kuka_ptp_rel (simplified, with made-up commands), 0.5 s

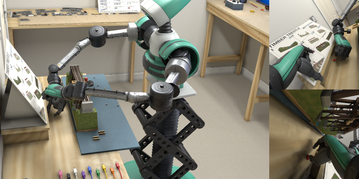R joints 91 14 -115 53 -13 48 19, 614 53 27, 57 53 -63, -75 65 -12, 15, tips 15 26 124, 15 68 125, 6 44 75, -10 40 66, -21 39 60. L joints 80 58 -77 85 124 -34 -47, 626 185 160, 29 -36 -89, -57 68 -46, 67, tips 16 9 124, 15 -102 125, 6 -43 74, -10 -40 66, -22 -39 60. Torso joints 271. Base. Camera 729 1655 981, -28 -84 -46, -96 29 6

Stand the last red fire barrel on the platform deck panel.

R: PTP_REL {A1 -0.83, A2 -1.52, A3 -0.47, A4 -0.86, A5 -0.23, A6 -8.14, A7 2.68}
R: GRIP(15.5)
L: PTP_REL {A1 0.03, A2 0.02, A3 -0.02, A4 0.05, A5 -0.04, A6 0.03, A7 0.06}
L: GRIP(66.7)
